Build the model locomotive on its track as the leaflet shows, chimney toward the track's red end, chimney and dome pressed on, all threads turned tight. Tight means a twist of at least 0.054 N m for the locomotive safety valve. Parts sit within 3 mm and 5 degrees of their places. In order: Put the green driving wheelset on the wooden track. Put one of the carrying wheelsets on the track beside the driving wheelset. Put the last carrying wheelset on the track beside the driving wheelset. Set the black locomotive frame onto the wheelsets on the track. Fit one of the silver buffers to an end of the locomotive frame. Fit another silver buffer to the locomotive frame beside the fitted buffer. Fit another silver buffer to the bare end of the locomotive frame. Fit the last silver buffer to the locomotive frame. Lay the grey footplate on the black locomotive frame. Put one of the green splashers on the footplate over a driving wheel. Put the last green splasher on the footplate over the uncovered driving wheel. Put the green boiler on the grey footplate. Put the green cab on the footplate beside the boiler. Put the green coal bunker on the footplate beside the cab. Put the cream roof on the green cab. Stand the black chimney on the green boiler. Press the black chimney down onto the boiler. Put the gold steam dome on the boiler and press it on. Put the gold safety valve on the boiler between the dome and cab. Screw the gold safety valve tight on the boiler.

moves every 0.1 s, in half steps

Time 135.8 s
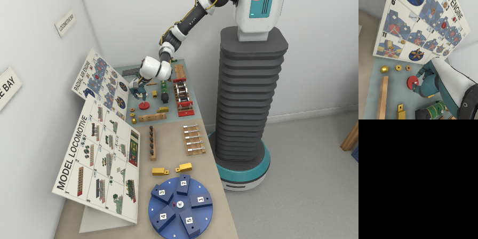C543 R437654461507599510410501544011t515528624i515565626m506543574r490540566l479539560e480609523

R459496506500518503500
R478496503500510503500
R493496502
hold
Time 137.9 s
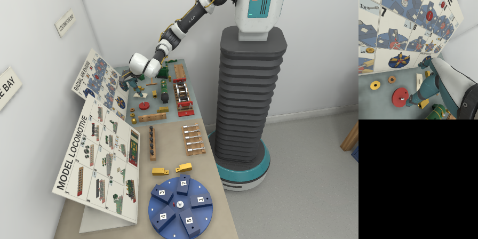C543 R426654480507599509421500561096t515488623i524606624m507606626r490540566l479539560e481608530

B499501434
B498501429
R503496500 B498501426
B499500427
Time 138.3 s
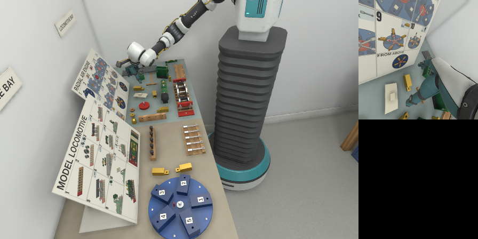C543 R423654517509599507436500577096t515488623i524606624m507606626r490540566l479539560e486608553

B499500430
B499501437
B499501446
B499500457
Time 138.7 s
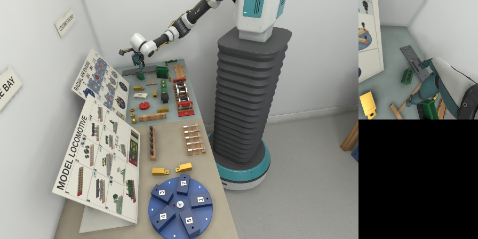C543 R426654547510599505451500587096t515488623i524606624m507606626r490540566l479539560e496608572

B500500469
B500500483
hold
hold
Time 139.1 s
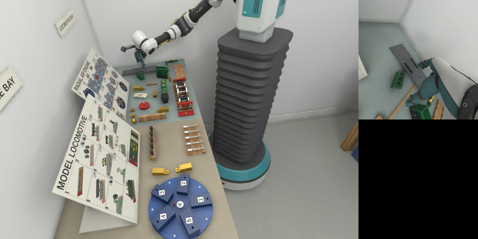C543 R427654554510599505454500589096t515488623i524606624m507606626r490540566l479539560e499608578

hold
hold
hold
R494496513499508502500t500505501i500495501m500494499
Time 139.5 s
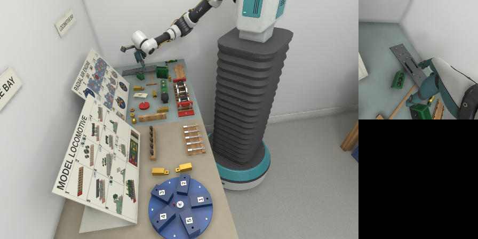C543 R427654554510599505455500589096t515488623i524606624m507606626r490540566l479539560e499608578

R483496530500516503500t500511501i500488501m500488499
R474498548499524504500t500514501i500488501m500489500
R468500559498528506500t499506500i500492499m500494500
R467506563499532507500t499505500i500499499m500494500
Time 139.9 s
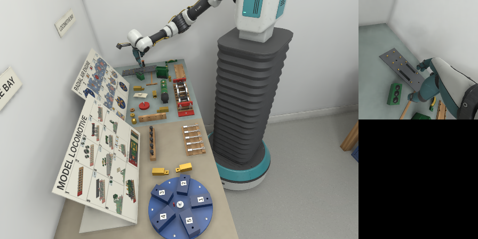C543 R421654564508600502471500596077t515501624i523592626m506595625r490540566l479539560e496604580

R468514559499530507500t500501500i500501500m500499500
R475528547499524504500t500508500i500498500m500497500r500500499l500500499
R483536535499518504500t500501500i500499500m500499500r500499500
R492538519500512503500t500506500i500496500m500496500r500500499
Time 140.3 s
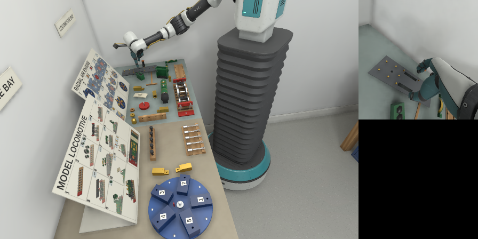C543 R416661573505600500487500599071t515505625i523591625m506592625r490540566l478539559e494605576

R498530509t500498500i500499500m500499500r500500501l501500500
R502516501t500498500
hold
hold
hold
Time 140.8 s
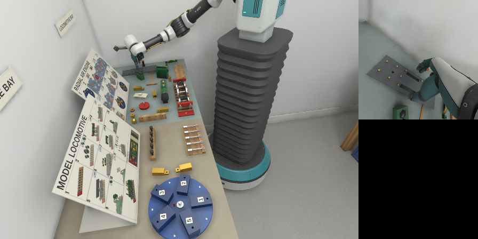C543 R415665574505600501488500599071t515504625i523590625m506591625r490540566l479539559e494607572

hold
hold
R503496500
R504494501
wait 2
R503496500
hold
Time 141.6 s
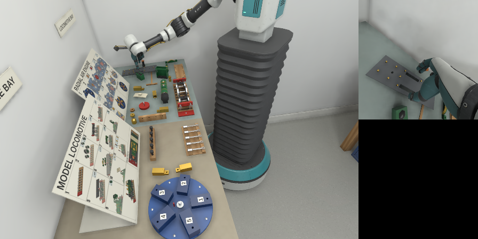C543 R416664574505600501488500599072t515504625i523590625m506591625r490540566l479539559e495607573

hold
R502516497
R502536497
R504542495
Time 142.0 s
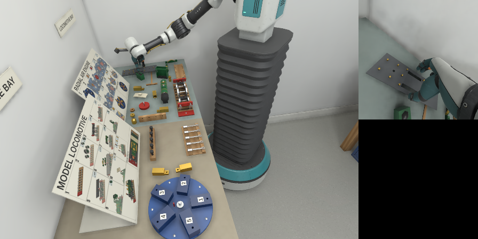C543 R416669574505600501488500599072t515504625i523590625m506591625r490540566l479539559e495608571

R502532497
R502516497
hold
hold
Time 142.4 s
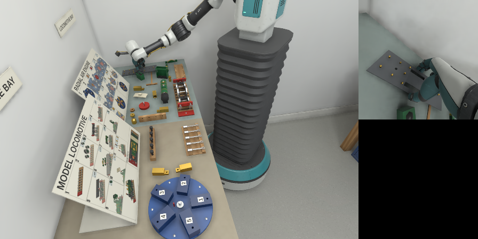C543 R416672574505600501488500599073t515503624i523591625m506591625r490540566l479539559e495610567

Rm500499500
R503498500
Rt500508500i500496500m500496500r500500499
Rr500500497l500500498
hold
Rt501508500i500495500m500495500r500500497
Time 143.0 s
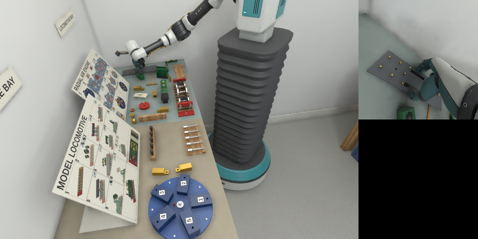C543 R416672574504600501488500599066t515508624i523588625m506589625r490540564l479539558e495610567

Rt501509500i500494500m500494500r500501498l500501498
Rt501510500i500494500m500493500r500501498
Rt500510499i500494500r500501498l500501498
Rt501511499m500492499r500501498
Rt501512499i500494500l500500498
Rt501514499m500491499r500500498
hold
Rt501516499i500493500m500490499r500500498
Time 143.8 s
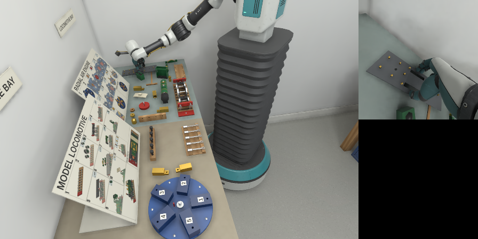C543 R416672574504600501488499599061t515510624i524585625m507587625r490541559l478540554e495610567

Rt501518499i499492500l500501499
hold
Rt501520498i499491500m499488499r499501499l500501499
hold
Rt501522497i499490499m500487498r500501498l500500499
R504492498t502523497i500489499
R504476498
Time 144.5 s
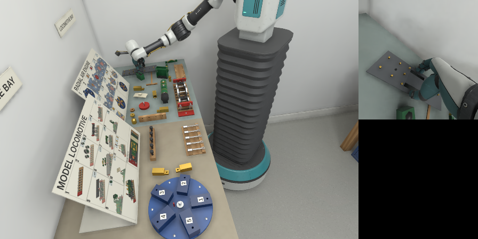C543 R416672574505600501488500599061t515510625i524584625m507587625r490543557l478541552e495610567

R503460500
R503450500
R505442497498496499500t502524497m499486498l501501499
R508430493497492495500
